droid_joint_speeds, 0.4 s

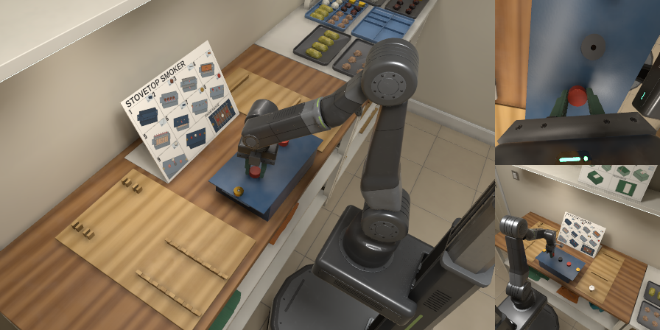R joints -14 24 104 0 52 86, 446 32 106, 0 0 -100, -95 -32 0, 34. Torso joints 395. Base. Camera 95 743 1036, 31 -58 -75, -84 -54 7

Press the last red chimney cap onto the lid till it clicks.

[0.00, -0.01, 0.00, 0.00, 0.01, 0.01, 0.59, 0.001, 0.000, 0.000, 0.000]
